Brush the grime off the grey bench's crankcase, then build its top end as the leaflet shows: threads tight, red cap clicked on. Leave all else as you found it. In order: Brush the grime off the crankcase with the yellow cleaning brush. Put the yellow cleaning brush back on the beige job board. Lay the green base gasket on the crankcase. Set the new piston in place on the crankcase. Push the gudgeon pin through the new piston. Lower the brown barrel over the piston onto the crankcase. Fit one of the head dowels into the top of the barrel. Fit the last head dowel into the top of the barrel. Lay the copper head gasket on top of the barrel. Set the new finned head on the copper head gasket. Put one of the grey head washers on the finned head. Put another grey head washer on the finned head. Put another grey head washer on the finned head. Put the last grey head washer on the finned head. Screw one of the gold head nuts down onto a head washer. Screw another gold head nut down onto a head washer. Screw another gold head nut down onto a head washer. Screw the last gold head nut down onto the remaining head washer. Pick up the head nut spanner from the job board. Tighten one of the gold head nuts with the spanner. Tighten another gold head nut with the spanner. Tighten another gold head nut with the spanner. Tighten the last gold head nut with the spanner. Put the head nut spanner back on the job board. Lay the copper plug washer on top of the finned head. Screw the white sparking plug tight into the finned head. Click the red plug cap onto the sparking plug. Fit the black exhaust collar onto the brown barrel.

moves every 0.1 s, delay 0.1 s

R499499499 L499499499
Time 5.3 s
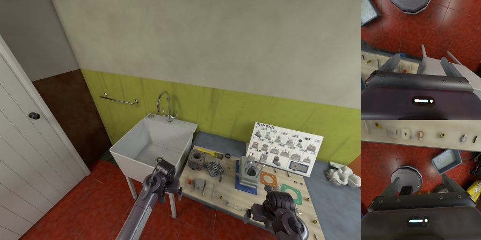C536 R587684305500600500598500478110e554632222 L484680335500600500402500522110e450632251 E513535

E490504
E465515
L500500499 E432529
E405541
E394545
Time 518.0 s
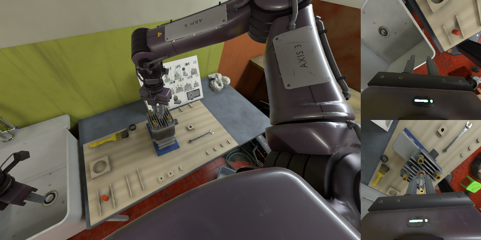C553 R476614348500600499595500470020e544518328 L377635268499600495597500476030e375542202 E472552

hold
hold
hold
R502496499
R502492499
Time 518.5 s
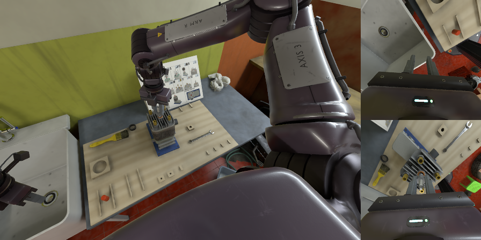C553 R476614348500600500595500470020e544518328 L377635268499600495597500476030e375542202 E472552

R502490499
R502490499
R502494499
hold
hold
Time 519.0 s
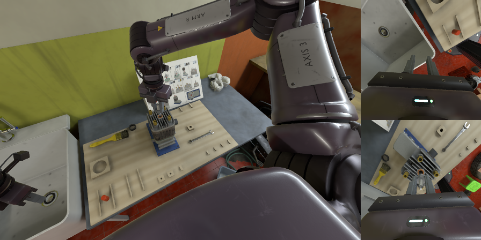C553 R477610347500600500595500470020e545516327 L377635268499600495597500476030e374542202 E472552

R502502500
R502505500
R501507500
R501506499
R502503499
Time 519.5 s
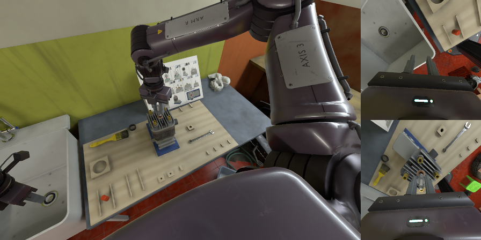C553 R477613348500600499595500470020e545517328 L377635268499600495597500476030e375542202 E472552

hold
hold
hold
R501500500
R501502500
R501504499
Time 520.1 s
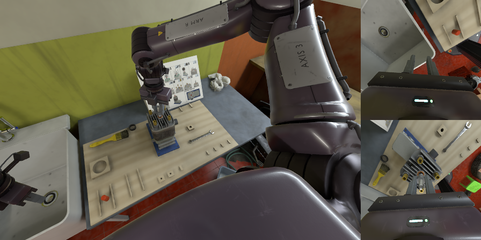C553 R477613348500600500595500470020e545517328 L377635268499600495597500476030e374542202 E472552

R501504499
R501504499
R502504499
R502504499
R501504499
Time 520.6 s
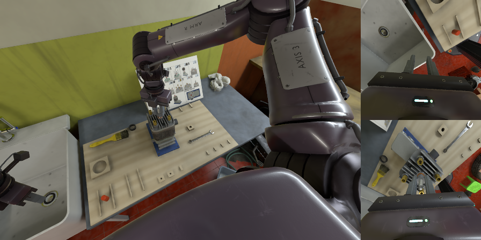C553 R477616348500600500595500470020e544519329 L377635268499600495597500476030e374542202 E472552

R501505499
R501499499
hold
hold
hold
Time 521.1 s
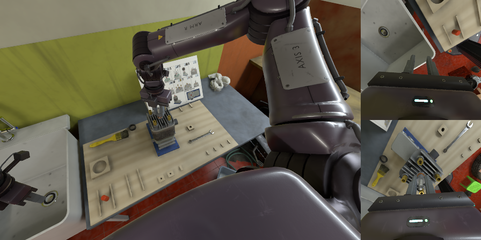C553 R477616348500600500595500470020e544519329 L377635268499600495597500476030e374542202 E472552

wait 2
R501500499500523500500
R501500499500546500500
R501500499500554500500
R501500499500554500500
R501500499500554500500
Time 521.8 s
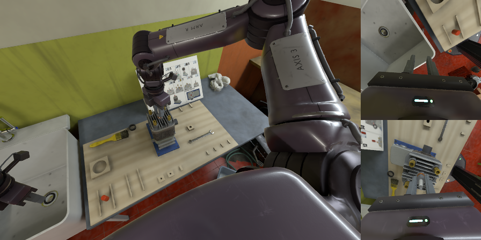C553 R477616348500600500557500418020e546524331 L377635268499600495597500476030e374542202 E472552

R501500499500554500500e497502501
R501500499500554500500
R501500499500554500500e496500500
R501500499500554500500e496499499
R501500499500554500500e497501500
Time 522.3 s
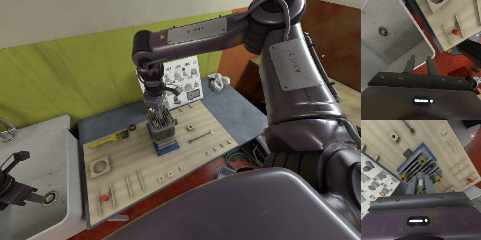C553 R477616348500600500468500405020e546525332 L377636268499600495597500476030e374542202 E472552

R501500499500554500500e496501500
R501500499500554500500e496500500
R501500499500554500500e496500500
R501500499500554500500
R501500499500554500500e496501500
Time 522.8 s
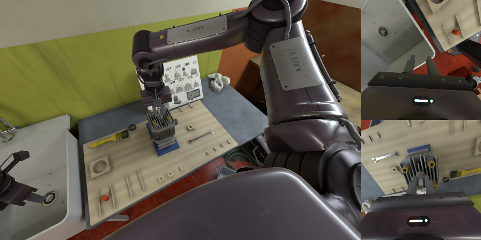C553 R477616348500600500401500490020e547525332 L377635268499600495597500476030e374542202 E472552

R501500499500555500500e496500500
R501500499500555500500e496500500
R501500499499554500500e496501500
R501500499500554500500e497503501
R501500499500554500500e497502501
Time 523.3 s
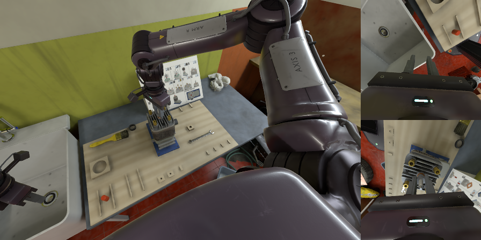C553 R476616348500600500441500581020e546525331 L377635268499600495597500476030e374542202 E472552

R501500499499554500500e498503501
R501500499500554500500e497500500
R501500499500554500500e498500500
R501500499500554501500e497500500
R501500499500554501500e498502501
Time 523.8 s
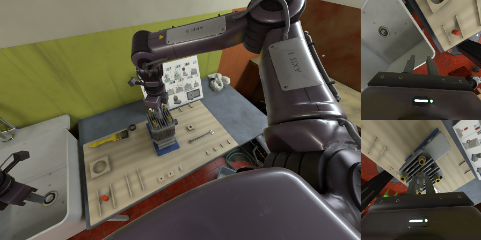C553 R476616348500600500540500592020e546524331 L377635268499600495597500476030e374542202 E472552

R501500499500554500500
R501500499500554500500
R501500499500551501500e500510503
R501500499500532501500
hold
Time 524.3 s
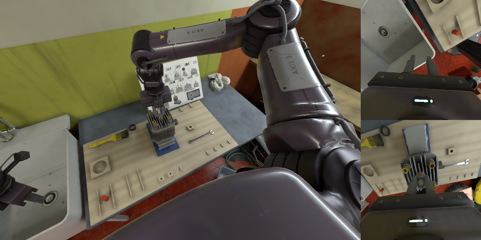C553 R476616348500600500598500519020e547528333 L377635268499600495597500476030e374542202 E472552

hold
hold
R501501499500500500510
hold
hold
R501500499
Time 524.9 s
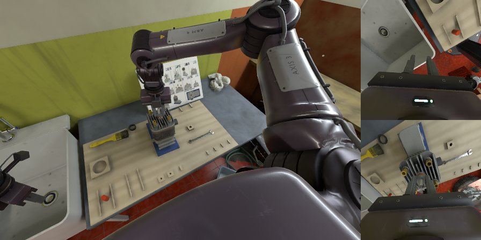C553 R476616348500600500599500515029e547528333 L377635268499600495597500476030e374542202 E472552

hold
hold
R502499499500487501500
R502500499500464501500
R502500499500448500500e496491497
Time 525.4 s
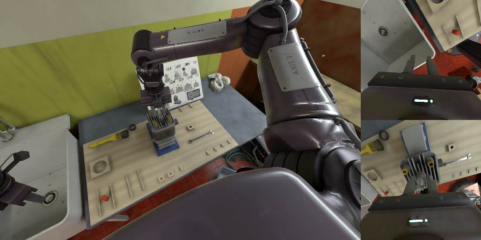C553 R477616347500600500592500540030e547528333 L377635268499600495597500476030e374542202 E472552

R501499500500444500500
R501499500500443501500e495488495
R502500499500443500500
R502499499500443500500
R502499499500444500500e493489495
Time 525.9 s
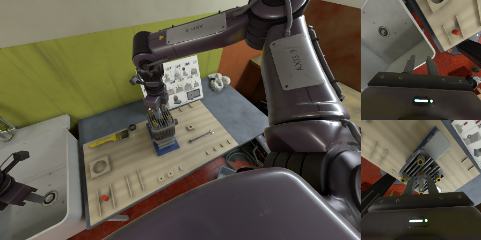C553 R477616347500600499507501600030e545521330 L377635268499600495597500476030e375542202 E472552

R502499499500444501500
R501500500500443501500e496496498
R501500500500443500500
R502500500500443500500e496501500
R502499500501443500500e499504502
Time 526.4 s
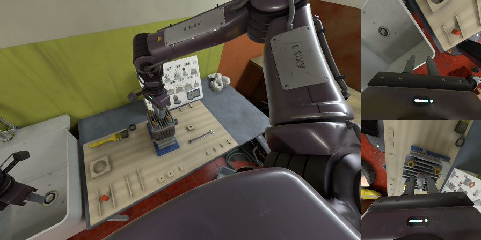C553 R477616347500600499415501552030e544518328 L377635268499600495597500476030e375542202 E472552

R502499499500444500500
R501499499500444500500e497500500
R501499499500443501500
R502500499500443501500e499503501
R502499500500443500500
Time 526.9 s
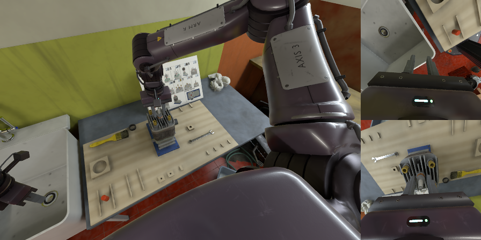C553 R477616347500600500414500449030e544518328 L377635268499600495597500476030e375542202 E472552

R502500500500443500500e497502501
R501499500500443500500
R502500499500444500500e499503502
R501499499500444500500e500504502
R502500499500443500500e499503501
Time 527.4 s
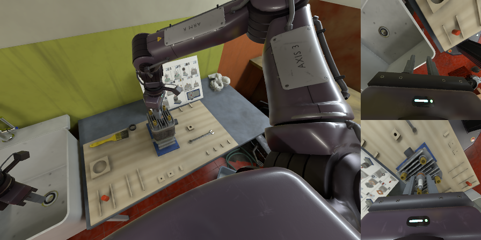C553 R477617347501600501505501400030e544518328 L377635268499600495597500476030e375542202 E472552

R501499500500443500500
R501499500500456500470e499503502
R502499499500479500500
hold
hold
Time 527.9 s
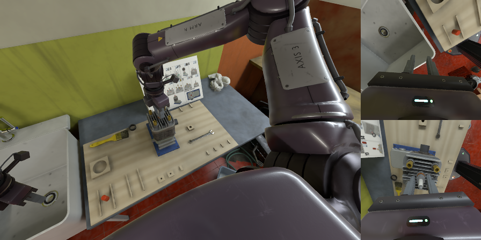C553 R477617348500600501563500422024e544519329 L377636268499600495597500476030e375542202 E472552

hold
hold
R501500499500513501500
R501500499500536500500
R501500499500551500500
R501500499500555501500
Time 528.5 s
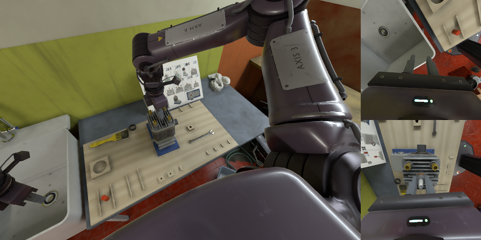C553 R477617348501600501531500405020e545522330 L377636268499600495597500476030e374542202 E472552

R501500499500555501500
R502500499500556500500e499506502
R502500499500556500500e497500500
R501500499500556500500
R501500499500556500500e498501500
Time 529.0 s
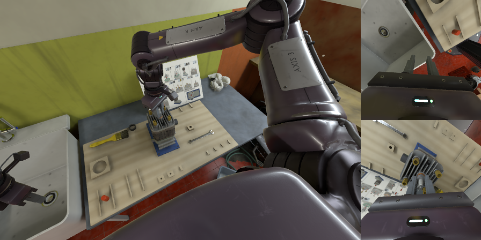C553 R477617348501600500432501427020e546526332 L377636268499600495597500476030e375542202 E472552

R501500499500555500500
R501500499501555500500e497498499
R501500499501556500500
R501500498500556500500e497500500
R501500498500556500500
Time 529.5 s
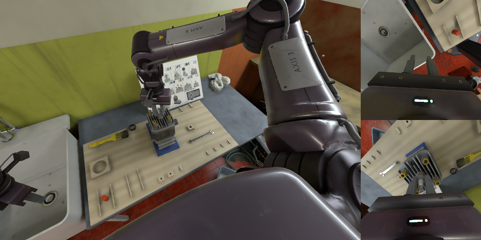C553 R477616348500600499403500525020e546525331 L377635268499600495597500476030e374542202 E472552

R501500498500555500500e497501500
R501500499500555500500e497500500
R501500499500556500500e497503501
R501500499500556500500e497500500
R501500499500556500500e497500500
